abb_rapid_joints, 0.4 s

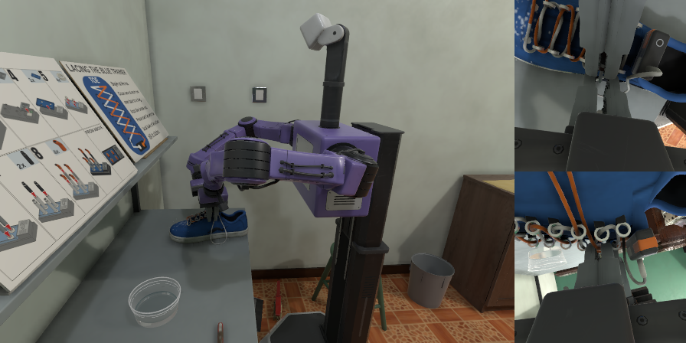R joints 93 50 69 100 -20 -63 119, 451 -72 114, -25 73 -64, -96 -25 10, 4. L joints 105 23 65 107 -69 -57 20, 440 -39 98, 8 -33 -94, -97 -23 0, 12. Torso joints 738. Base. Camera 379 862 567, -11 -94 -31, -99 10 2
T_ROB_R: MoveAbsJ [93.3,49.6,68.8,100.3,-19.9,-63.4,119.3], vmax, fine, tool0;
T_ROB_R: g_MoveTo 4.4;
T_ROB_L: MoveAbsJ [104.8,22.7,65.5,107.5,-68.5,-56.6,19.5], vmax, fine, tool0;
T_ROB_L: g_MoveTo 11.8;
Set_torso [738.3];
Set_base [0.0,0.0,0.0];

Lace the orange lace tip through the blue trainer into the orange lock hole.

T_ROB_R: g_MoveTo 0.0;
T_ROB_L: MoveAbsJ [104.9,22.7,65.4,107.6,-68.7,-56.5,19.8], vmax, fine, tool0;
T_ROB_L: g_MoveTo 0.0;
